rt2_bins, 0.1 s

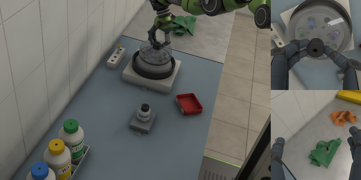R 452 -606 360, 60 -60 -54, -72 -69 -4, 126, tips 0 -75 146, 12 74 147, -12 74 147. L 520 -142 181, 10 -5 -99, -90 43 -11, 26, tips 0 22 145, 12 -20 146, -12 -21 146. Base. Camera 295 1102 973, 18 -74 -65, -94 -32 11

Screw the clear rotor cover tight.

0 128 128 128 128 128 128 0 128 128 128 128 128 128 128 128 128 128 128 128 128 129 88 234 128 128 128 128 128 128 128 128 128 128 128 128
